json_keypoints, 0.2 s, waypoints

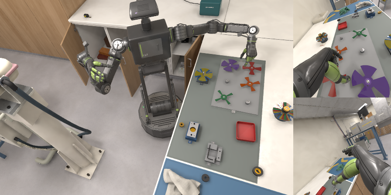R 415 -271 503, 40 89 -22, 89 -32 34, 96, tips 15 -12 123, 21 106 124, 4 106 125, -13 107 122, -28 104 102. L 205 661 117, -2 -27 -96, -100 8 0, 47, tips 15 -5 124, 15 -89 126, 6 -43 74, -10 -41 66, -22 -39 59. Base. Camera 1250 -45 1280, -61 -4 -79, 14 98 -15
{"right": {"points": [366.9, -377.9, 529.9, 363.7, -252.8, 484.0, 466.6, -289.7, 522.9], "thumb": [14.9, -12.0, 123.1], "index": [21.1, 105.6, 124.2], "middle": [3.9, 106.3, 125.3], "ring": [-12.5, 106.7, 121.6], "little": [-28.1, 104.4, 102.2]}, "left": {"points": [207.6, 692.5, 232.2, 171.5, 663.4, 116.6, 238.0, 657.8, 116.5], "thumb": [15.1, -4.6, 124.3], "index": [14.6, -89.4, 125.5], "middle": [6.3, -43.4, 73.7], "ring": [-9.9, -40.5, 66.3], "little": [-21.6, -39.3, 59.3]}, "base": [0.0, 0.0, 0.000]}

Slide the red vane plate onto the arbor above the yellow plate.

{"right": {"points": [366.9, -377.9, 529.7, 363.7, -252.7, 484.0, 466.6, -289.6, 522.8]}, "left": {"points": [205.2, 729.0, 227.3, 173.8, 695.6, 111.5, 240.4, 700.3, 111.3], "thumb": [15.0, -4.1, 124.6], "index": [14.5, -90.0, 125.4], "middle": [6.3, -43.4, 73.8], "ring": [-9.9, -40.5, 65.8], "little": [-21.2, -38.7, 58.5]}}
